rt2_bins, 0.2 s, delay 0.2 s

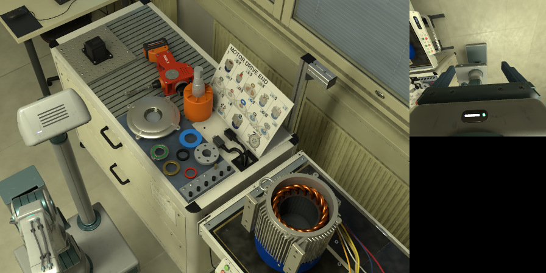R 415 -53 599, 0 0 -100, 0 -100 0, 110. Base. Camera 840 -19 1798, -47 35 -81, 58 81 2

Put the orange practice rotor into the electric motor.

0 128 128 128 128 128 128 0 136 128 138
